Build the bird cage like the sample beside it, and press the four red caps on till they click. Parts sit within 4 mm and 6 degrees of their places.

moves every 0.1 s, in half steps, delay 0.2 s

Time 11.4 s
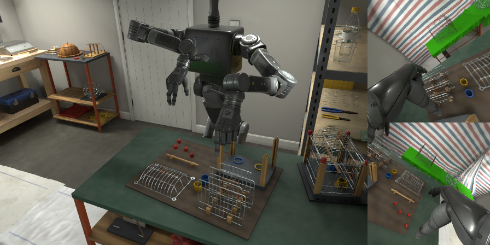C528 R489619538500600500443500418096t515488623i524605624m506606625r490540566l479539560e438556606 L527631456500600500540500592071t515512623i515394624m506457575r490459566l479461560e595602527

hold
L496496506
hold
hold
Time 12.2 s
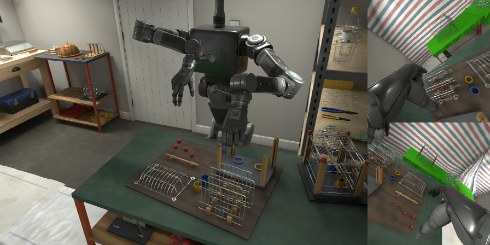C528 R494619536500600500442500419096t515488623i524605624m506606625r490540566l479539560e446556603 L532630454500600500541500591071t515512623i515394624m506457575r490459566l479461560e602602523

hold
hold
hold
Rt500503501i500494501m500497500 L499500498t500497501i500502501
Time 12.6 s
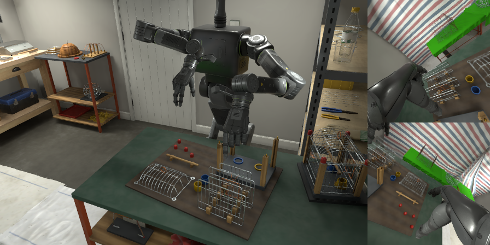C528 R495619536500600500442500418096t515488623i524605624m506606625r490540566l479539560e446555603 L532631454500600500541500591071t515512623i515394624m506457575r490459566l479461560e603602523

Rt500508501i500489501m500492500 L500502494499502503500t500492501i500508501
Rt500512501i500486501m500488500 L497502493t500489501i500512501
Rt500512500i500488500m500488500 L497502493497504503500t500488500i500511500
Rt500511500i500489500m500488500 L495504487498504505500t500490497i500507498
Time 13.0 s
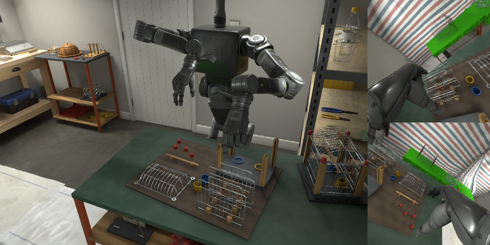C528 R495619536500600500442500418095t515491624i524599625m506603625r490540566l479539560e446555603 L532631453500600500541500591066t515509624i516398625m506457575r490459566l479461560e602602523

Rt500512500i500489500m500488500 L494510481497504508500t500490491i500508490
Rt500514500i500489500m500488500 L490512476497506508500t500487483i500512483
Rt500512500i500495500m500488500 L489514474495506509500i501511484
Rt500504500i500495500m500495500 L488516472495508509500t501489490i501510491
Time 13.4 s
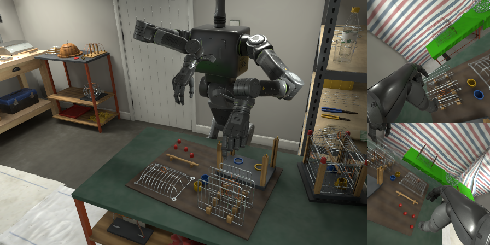C528 R495619536500600500442500418060t515508624i524582626m506585625r490540566l479539560e446555603 L531633449495600499543503590041t516492619i516415620m506457575r490459566l479461560e601603523

Rt500503500m500495500 L490518472496508510500t501489497i501510498
Rt500499500i500499500m500499500 L490520470496508510500t501489499i501512500
Rt500507499i499496499m500495499r500500499l500500499 L490522470496506510500t501491500i501511500
Rt500501500i500499500m500499500r500499500l500499500 L490522472495506509500t501494500i501505500
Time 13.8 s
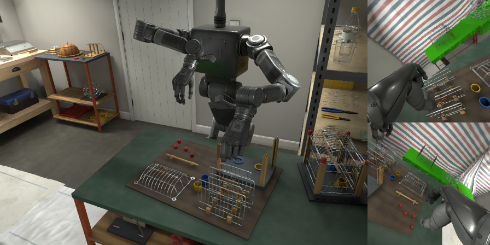C528 R495619536500600500442500419045t515516624i524576626m506576625r490540566l479539560e446556603 L528637443489599497548508587019t517478607i517429608m506457575r490459566l479461560e598604523

Rt500505500i500497500m500497500r500500499 L492522475495506509500i501504500
Rt500499500i500501500m500501500r500500501 L494522481496506506500t500498500i500501500
Ri500501500 L495524487498504505500t500502499i501506498m500499499r500500499l500500499
L495522489497502503500t500501500i500501500m500499500r501500500l500501500
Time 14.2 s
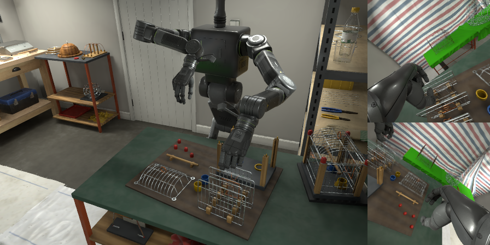C528 R495619536500600500442500418038t515520624i524573625m506573625r490540566l479539560e446555603 L526642437483598495551513585008t518470607i518437608m506457574r490459566l479461560e594606523

Rl500501500 L496520491497502503500t500498500i500501500
L496514495t501493498i501504498m500500499r500500499l500500499
L498510501t500498500i500499500m500501500r499500500l500499500
Rr500500499 L499506503t500499500
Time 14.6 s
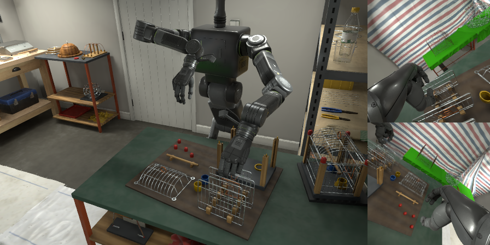C528 R495619536500600500442500418041t515519624i524575625m506575625r490540567l479539560e446555603 L525646435481598494552515584007t518470607i518440608m506456574r490460566l479461560e591607523

L499506503m500500501r500500501l500500501
hold
L500500504
hold
